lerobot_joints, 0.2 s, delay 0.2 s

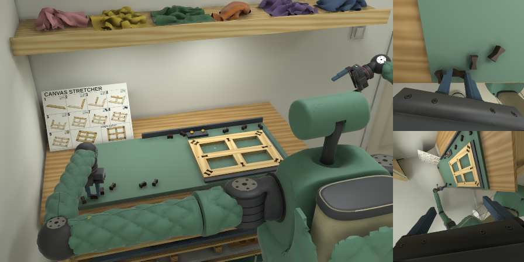R joints 83 83 -66 109 -34 75 -147, 631 -418 361, 3 86 -50, -10 -50 -86, 110. L joints 79 95 -87 108 89 -82 -1, 556 713 52, 0 0 -100, -23 -97 0, 29. Torso joints 579. Base. Camera -743 615 1168, 81 -22 -55, -25 -97 0
{"right_j1.pos": 82.5, "right_j2.pos": 83.1, "right_j3.pos": -66.3, "right_j4.pos": 108.7, "right_j5.pos": -33.7, "right_j6.pos": 75.0, "right_j7.pos": -146.7, "right_grip.pos": 100, "left_j1.pos": 78.6, "left_j2.pos": 95.0, "left_j3.pos": -86.6, "left_j4.pos": 107.6, "left_j5.pos": 88.5, "left_j6.pos": -81.9, "left_j7.pos": -0.7, "left_grip.pos": 26, "t1.pos": 579.4, "forward.pos": 0.0, "left.pos": 0.0, "turn_left.pos": 0.0}

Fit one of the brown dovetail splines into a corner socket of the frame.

{"right_j1.pos": 82.5, "right_j2.pos": 83.1, "right_j3.pos": -66.3, "right_j4.pos": 108.7, "right_j5.pos": -33.7, "right_j6.pos": 75.0, "right_j7.pos": -146.7, "right_grip.pos": 100, "left_j1.pos": 79.9, "left_j2.pos": 94.6, "left_j3.pos": -82.6, "left_j4.pos": 111.2, "left_j5.pos": 89.9, "left_j6.pos": -87.1, "left_j7.pos": 1.8, "left_grip.pos": 17, "t1.pos": 579.4, "forward.pos": 0.0, "left.pos": 0.0, "turn_left.pos": 0.0}
